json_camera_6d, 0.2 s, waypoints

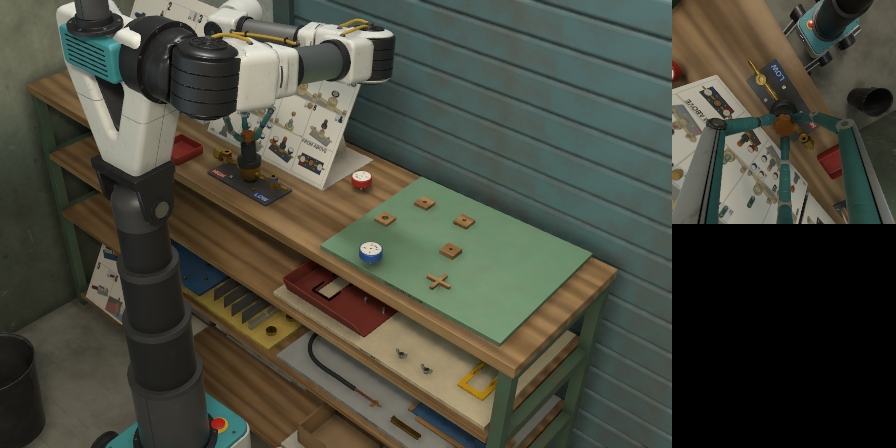R -208 -211 1968, -1 81 58, -95 -18 24, 28, tips 0 -20 199, 18 9 199, -17 12 199. Base. Camera 1971, 1 -81 -59
{"arm": {"position": [-0.208, -0.211, 1.968], "rotation": [-0.299, 0.556, -0.776, -0.954, -0.181, 0.238], "gripper": 0.028, "thumb": [0.000, -0.020, 0.199], "index": [0.018, 0.009, 0.199], "middle": [-0.017, 0.012, 0.199]}, "base": [0.000, 0.000, 0.000]}

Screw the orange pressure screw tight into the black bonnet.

{"arm": {"position": [-0.207, -0.211, 1.968], "rotation": [-0.808, 0.345, -0.478, -0.590, -0.478, 0.651], "gripper": 0.013, "thumb": [0.000, -0.007, 0.195], "index": [-0.003, -0.001, 0.192], "middle": [0.004, -0.002, 0.191]}, "base": [0.000, 0.000, 0.000]}
